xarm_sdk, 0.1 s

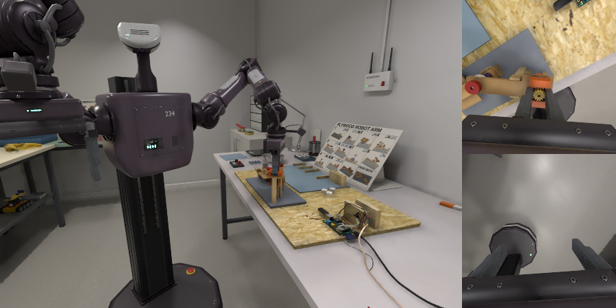R 425 -324 297, 0 0 -100, 0 -100 0, 110. L 362 328 153, 0 0 -100, 43 -90 0, 20. Base. Camera 847 -339 410, -72 66 -23, 68 73 -3
right.set_servo_cartesian([425.5, -323.7, 297.3, -179.9, 0.1, 0.0])
right.set_gripper_position(850)
left.set_servo_cartesian([362.1, 328.1, 153.2, 179.9, 0.0, 25.8])
left.set_gripper_position(154)
base.move(0.0, 0.0, 0.0)

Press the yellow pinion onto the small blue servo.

right.set_servo_cartesian([425.4, -323.7, 297.8, -179.9, 0.1, 0.0])
left.set_servo_cartesian([362.0, 328.2, 152.4, 179.9, 0.0, 25.8])
left.set_gripper_position(231)
base.move(0.0, -0.1, 0.0)
